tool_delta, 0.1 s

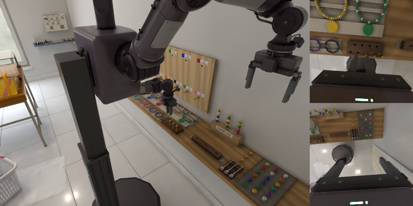R 354 271 516, 0 100 0, 57 0 -82, 110. L 85 680 1009, 7 100 3, 56 -1 -83, 21. Base. Camera 793, -1 51 86, 100 2 0

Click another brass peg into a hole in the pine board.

R500500500 L492516519502493500500 B500500500
